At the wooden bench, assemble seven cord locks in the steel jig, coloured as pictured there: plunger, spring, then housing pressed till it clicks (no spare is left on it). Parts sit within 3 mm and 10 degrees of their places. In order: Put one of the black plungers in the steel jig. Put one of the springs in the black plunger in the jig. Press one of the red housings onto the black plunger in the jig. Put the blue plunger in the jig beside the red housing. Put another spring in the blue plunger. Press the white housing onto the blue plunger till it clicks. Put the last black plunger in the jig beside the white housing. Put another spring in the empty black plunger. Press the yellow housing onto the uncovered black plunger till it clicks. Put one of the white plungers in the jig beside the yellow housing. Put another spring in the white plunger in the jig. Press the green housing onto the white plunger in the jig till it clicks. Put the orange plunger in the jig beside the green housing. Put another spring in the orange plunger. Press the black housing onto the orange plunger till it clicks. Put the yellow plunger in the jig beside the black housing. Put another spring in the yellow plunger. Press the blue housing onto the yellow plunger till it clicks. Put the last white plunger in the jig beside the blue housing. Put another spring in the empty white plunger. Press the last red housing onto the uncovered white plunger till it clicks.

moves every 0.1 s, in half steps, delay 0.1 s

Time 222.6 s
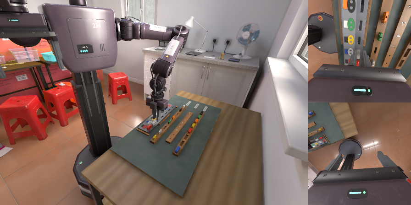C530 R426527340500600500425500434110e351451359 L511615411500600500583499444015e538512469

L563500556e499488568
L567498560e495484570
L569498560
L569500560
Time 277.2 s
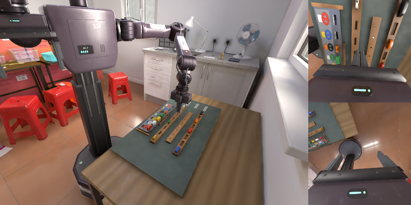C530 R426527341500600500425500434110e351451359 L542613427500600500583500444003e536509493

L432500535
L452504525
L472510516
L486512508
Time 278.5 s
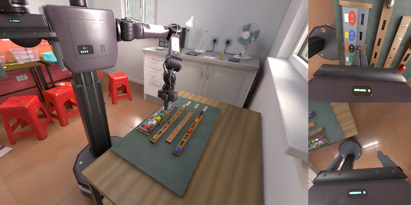C530 R426527341500600500425500434110e351451359 L526617436500600500583500444003e534511500

L498510501
hold
hold
hold
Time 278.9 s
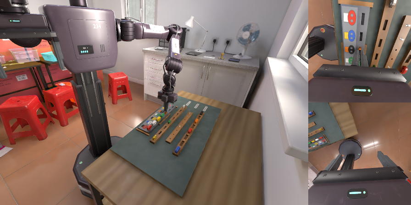C530 R426527341500600500425500434110e351451359 L526619436500600500583500444003e534512499

L498500501500500500510
hold
hold
hold
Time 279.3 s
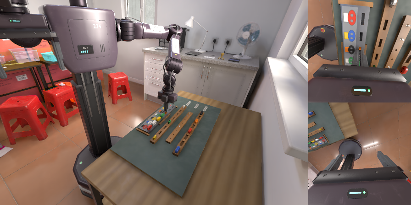C530 R426527341500600500425500434110e351451359 L526619436500600500583500444003e534512499

hold
hold
L498494501e502494499
L498482501e501490502
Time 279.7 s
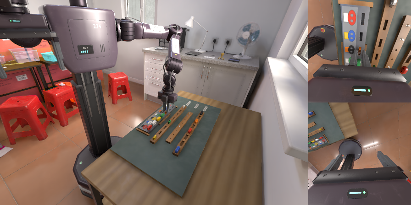C530 R426527341500600500425500434110e351451359 L526619436500600500583500444013e534512499

L501474502500500500508e498492505
L510482502e499494503
L522494501
L540500502
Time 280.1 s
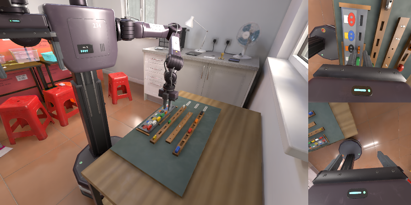C530 R426527341500600500425500434110e351451358 L528615436500600500583500444021e534510500

L559500501
L575498503
L587498504
L589498505
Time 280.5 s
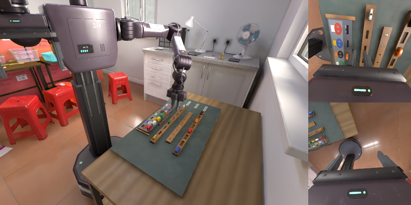C530 R426528341500600500425500434110e351451358 L542615436500600500583500444021e534509500

L588498503
L590498503
L588498503
L588498503e512498458
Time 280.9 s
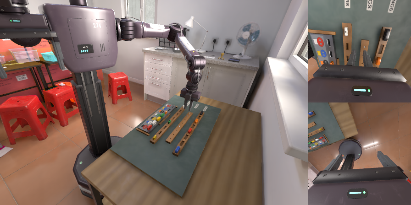C530 R426527341500600500425500434110e351451358 L563615437499600500583500444021e535509497

L584498503e509498455
L574496501e509502455
L555502502e508504457
L538512501
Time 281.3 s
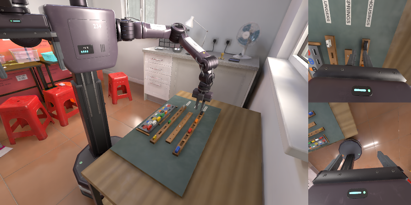C530 R426528341500600500425500434110e351451359 L580616437499600500583500444021e537509488

L520522502
L507528501
L500524500
L498512501
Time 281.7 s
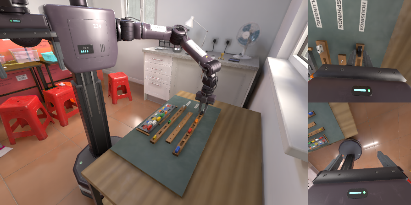C530 R426527341500600500425500434110e351451359 L585621438499600500583501444021e538512482

hold
hold
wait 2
L496496500499500498479
hold
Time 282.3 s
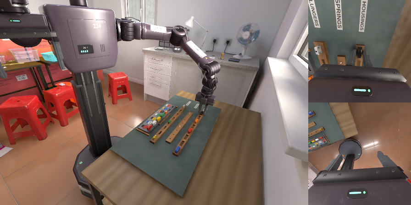C530 R426527341500600500425500434110e351451359 L585622438500600500583500444021e538513482

L498498501500500500500
hold
hold
hold
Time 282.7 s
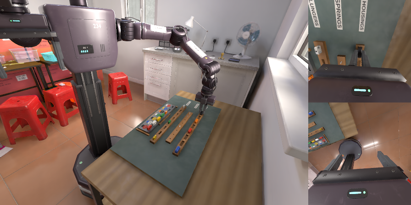C530 R426527341500600500425500434110e351451359 L585622438500600500583500444011e538513482

L496494502
L498480501
L496466502
L485460500
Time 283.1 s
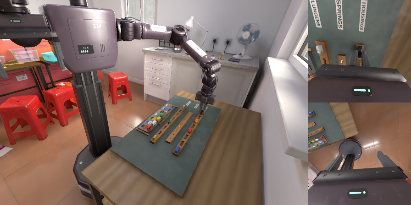C530 R426528341500600500425500434110e351451359 L585619438500600500583500444011e538512483

L471462499
L454474500
L438486498
L420494497
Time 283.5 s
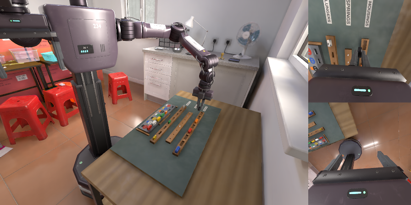C530 R426527341500600500425500434110e351451359 L577613438500600500583500444011e537509489

L410498497
L406500499
L405498497
L407498496e496498515
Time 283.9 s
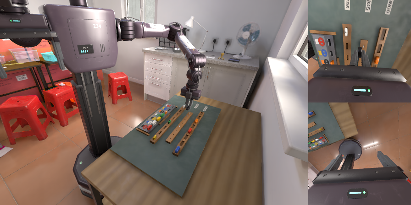C530 R426527341500600500425500434110e351451359 L558613437501600500583499444011e535509498

L406500499e498494510
L408498498e498498505
L412498497e499504503
L423498498
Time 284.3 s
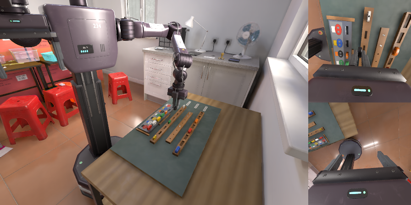C530 R426528341500600500425500434110e351451358 L538613436500600500583499444011e534508501

L436502499
L458506498
L476510499
L489506500
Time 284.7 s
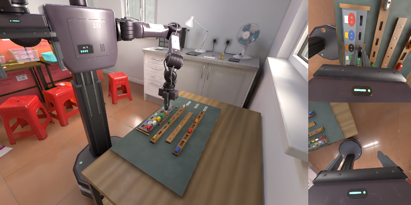C530 R426527341500600500425500434110e351451358 L527614436500600500583500444011e534509501

hold
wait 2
L499502503
L501504502
L500506500
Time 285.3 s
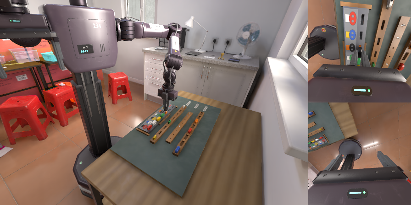C530 R426527341500600500425500434110e351451358 L526615436500600500583500444011e534510500

L498510501
L496510502
L496510502
L498510501
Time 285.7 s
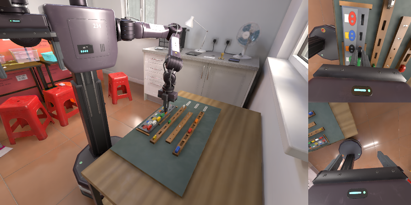C530 R426528341500600500425500434110e351451358 L526617436500600500583500444011e534510500

L498510501
L498510501
L498510501
L498510501
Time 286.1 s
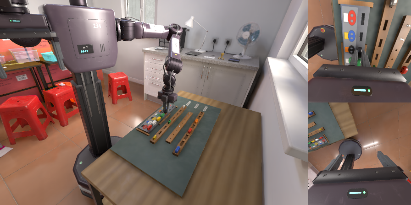C530 R426527341500600500425500434110e351451358 L526619436500600500583500444011e534511499

L498512501
L499516503
L499520503
L499524503
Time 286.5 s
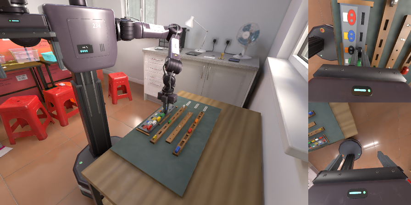C530 R425527341500600500425500434110e352451358 L526620436500600500583500444011e535511498

L499530503
L499534503
L501502502
R504500500
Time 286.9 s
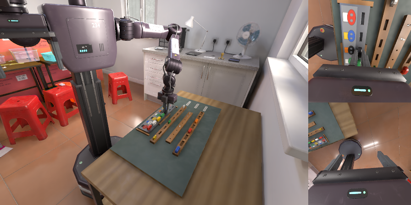C530 R425527341500600500425500434110e352451358 L526620436500600500583500444011e535511498

L500502500
hold
hold
hold
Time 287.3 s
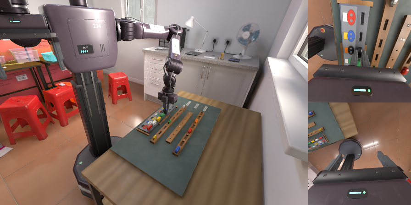C530 R426528341500600500425500434110e352451358 L526620436500600500583500444011e535512498

hold
L500500500
hold
hold
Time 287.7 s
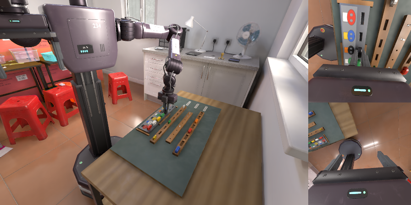C530 R426528341500600500425500434110e352451358 L526620436500600500583500444011e535512498

hold
L498500501500500500512
hold
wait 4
L498494501
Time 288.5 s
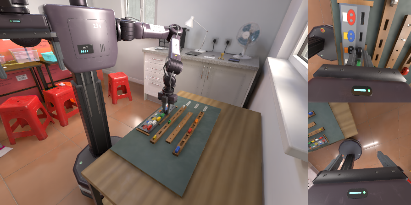C530 R426528341500600500425500434110e351451358 L526620436500600500583500444023e535512498

L498482501
L498472501499500498492
L495476493
L490486482
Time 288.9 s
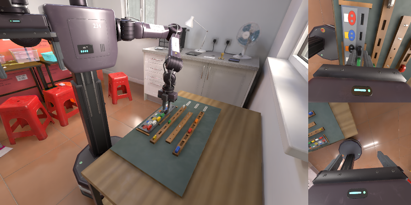C530 R426528341500600500425500434110e351451358 L526616436501600500583499444023e534511500

L486494462
L481498445
L473500427
L471500417
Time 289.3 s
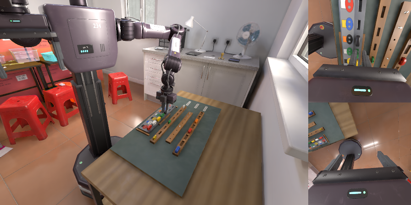C530 R426528341500600500425500434110e351451358 L523615426500600500583500444015e537511492

L469498413e509502400
L467498414
L469498413
L469498413
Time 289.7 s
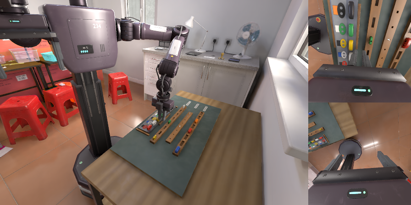C530 R426528341500600500425500434110e351451359 L516615407501600500583500444015e539512471

L469498413
L470498415
L473498427
L479500441
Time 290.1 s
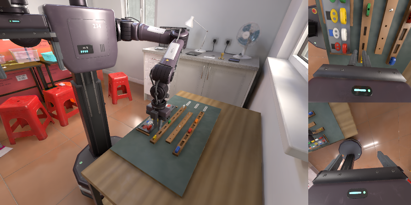C530 R426528341500600500425500434110e351451359 L510615387501600500583500444015e535515452

L485510461
L492522477e485508470
L497526493
L500524500
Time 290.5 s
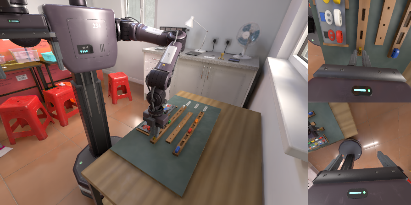C530 R426528340500600500425500434110e351451359 L507619379501600500583500444015e531517442

L500516504
L499504503
hold
hold
hold
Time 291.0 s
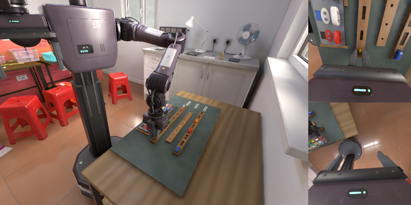C530 R426528341500600500425500434110e351451358 L507621379501600500583499444015e530518441

hold
L501498502
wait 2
L501500502
hold
L499500503501500502496
L499498503
hold
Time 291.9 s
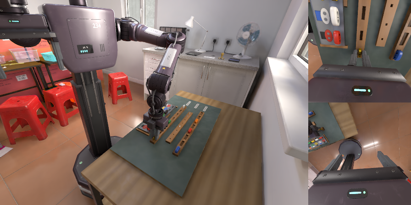C530 R426528341500600500425500434110e351451358 L507621379500600500583500444015e530518441

hold
hold
L501498502499500498497
hold
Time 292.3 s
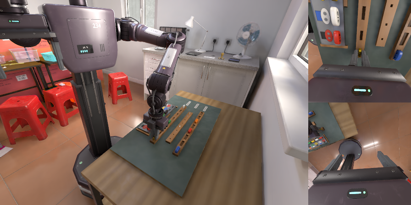C530 R426528341500600500425500434110e351451358 L507621379500600500583500444006e530518441

L499500503500500500497
hold
hold
L499496503500500500506
L499484503
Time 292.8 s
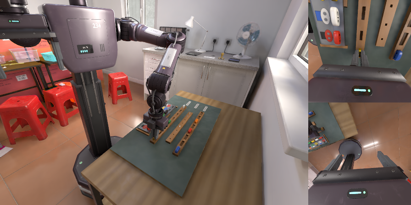C530 R426528341500600500425500434110e351451358 L507621379500600500583500444006e530518441

L501470502
L502462510
L508460523
L513472540
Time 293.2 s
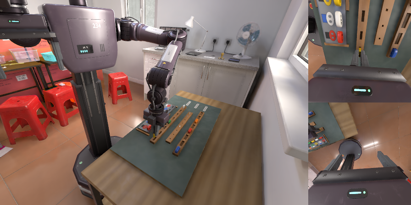C530 R426528340500600500425500434110e351451358 L508615381500600500583500444006e531516443

L520484557
L527494573
L533498586e522490582
L532500591e518488588
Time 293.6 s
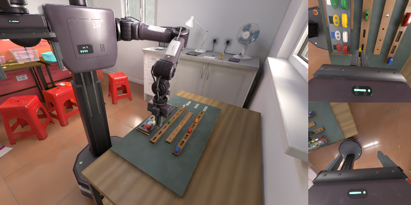C530 R426528340500600500425500434110e351451358 L513612394500600500583500444006e536513455

L532498591e512488589
L532500591e505492587
L531500589e498494588
L531498589e493496595
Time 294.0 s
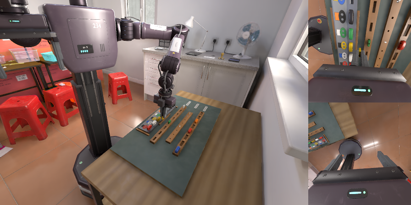C530 R426528341500600500425500434110e351451358 L520612414500600500583500444006e539511475

L533498588e486496593
L531500589e480494591
L531500587e474494587
L528498575
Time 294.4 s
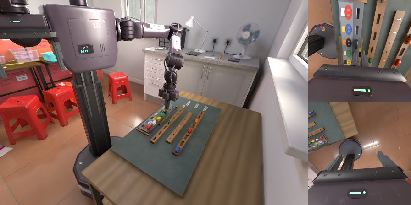C530 R426528341500600500425500434110e351451358 L528612433500600500583500444006e535510496

L522500560
L514512542
L508522525
L503528512
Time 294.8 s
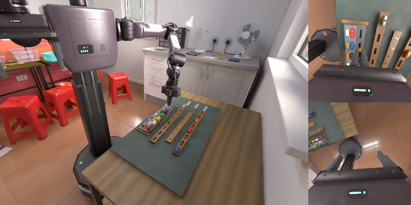C530 R426528341500600500425500434110e351451358 L532614445500600500583500444006e530510510

L499526503
L498516501
hold
hold
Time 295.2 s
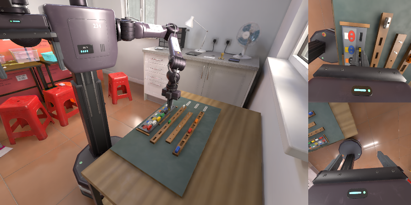C530 R426528341500600500425500434110e351451358 L533619446500600500583500444006e530511509

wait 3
L497498499
hold
L497498499
hold
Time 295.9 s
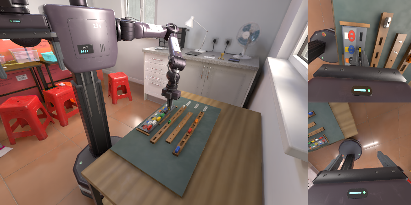C530 R426528341500600500425500434110e351451358 L532619445500600500583500444006e530511509

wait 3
L498500501
L498504501
L498508501
L498510501
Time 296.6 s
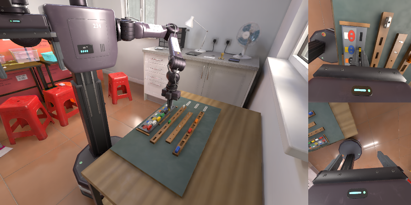C530 R426528341500600500425500434110e351451358 L532619445500600500583500444006e530511508

L498510501
L498508501
hold
hold
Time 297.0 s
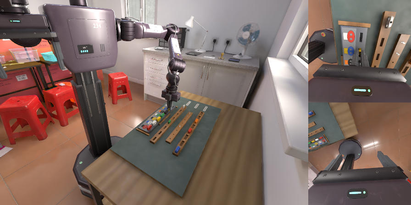C530 R426528341500600500425500434110e351451358 L533622445500600500583500444006e531511507

L498498501500500500510
L498498501500500500508
hold
hold
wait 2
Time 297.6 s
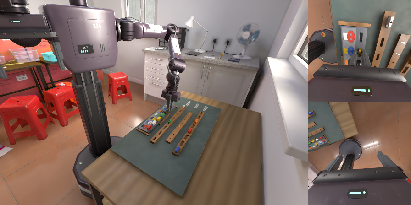C530 R426528341500600500425500434110e351451358 L533621445500600500583500444014e531511507

hold
L497486499
L497472499
L505468496
L514474492
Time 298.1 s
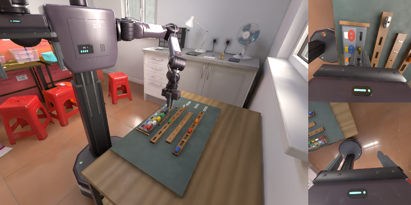C530 R426528341500600500425500434110e351451358 L533618445500600500583500444014e530511509

L529484481
L546494470
L565498459e524496449
L579500451e525494437
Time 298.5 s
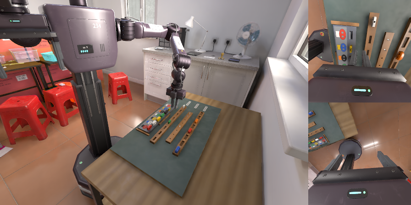C530 R426528341500600500425500434110e351451358 L541615440500600500583500444014e532510505

L577498452
L563498460
L543508473
L527520482
